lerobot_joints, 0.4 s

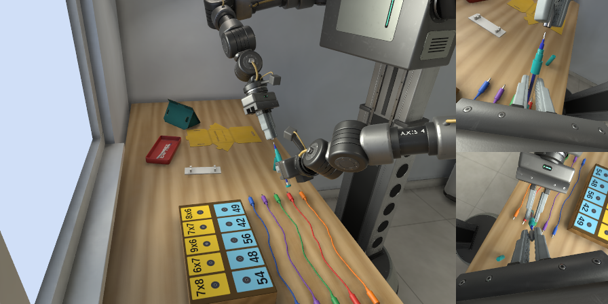R joints 78 20 -103 103 -40 -3 -127, 445 31 930, -8 60 -80, 92 35 18, 10. L joints 51 41 -83 94 -39 14 -136, 437 95 853, -10 -80 -59, -99 3 12, 13. Torso joints 817. Base. Camera 935 707 1323, -41 -78 -48, -89 45 3
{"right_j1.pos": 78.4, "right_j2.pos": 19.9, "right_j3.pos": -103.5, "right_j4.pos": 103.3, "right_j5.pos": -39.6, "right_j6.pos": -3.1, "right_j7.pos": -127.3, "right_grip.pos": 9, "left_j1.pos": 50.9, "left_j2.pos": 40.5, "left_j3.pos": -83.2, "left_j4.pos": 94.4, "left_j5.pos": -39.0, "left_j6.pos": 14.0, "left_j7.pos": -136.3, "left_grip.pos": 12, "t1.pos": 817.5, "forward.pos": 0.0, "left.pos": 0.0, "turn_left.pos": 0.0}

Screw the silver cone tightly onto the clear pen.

{"right_j1.pos": 81.3, "right_j2.pos": 19.2, "right_j3.pos": -108.1, "right_j4.pos": 103.6, "right_j5.pos": -35.6, "right_j6.pos": -2.2, "right_j7.pos": -159.0, "right_grip.pos": 0, "left_j1.pos": 50.9, "left_j2.pos": 40.5, "left_j3.pos": -83.2, "left_j4.pos": 94.5, "left_j5.pos": -39.0, "left_j6.pos": 14.0, "left_j7.pos": -136.3, "left_grip.pos": 0, "t1.pos": 817.5, "forward.pos": 0.0, "left.pos": 0.0, "turn_left.pos": 0.0}
